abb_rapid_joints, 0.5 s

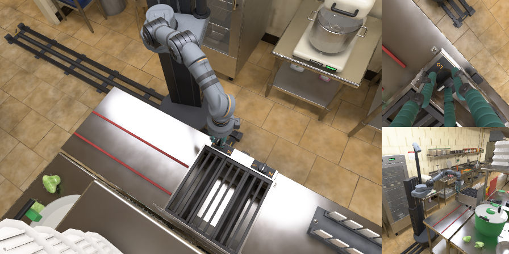R joints -17 -29 55 60 -22 78 -48, 545 384 1055, -1 -1 -100, -95 32 1, 36. Torso joints 901. Base. Camera 975 455 2072, -41 -18 -89, -25 97 -8
MoveAbsJ [-16.6,-28.9,54.6,59.9,-22.2,78.5,-48.1], vmax, fine, tool0;
g_MoveTo 36.0;
Set_torso [900.5];
Set_base [0.0,0.0,0.0];

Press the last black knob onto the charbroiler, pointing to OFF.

MoveAbsJ [-19.1,-26.8,58.7,55.3,-22.5,78.5,-48.5], vmax, fine, tool0;
g_MoveTo 25.3;
Set_base [0.1,0.2,0.0];
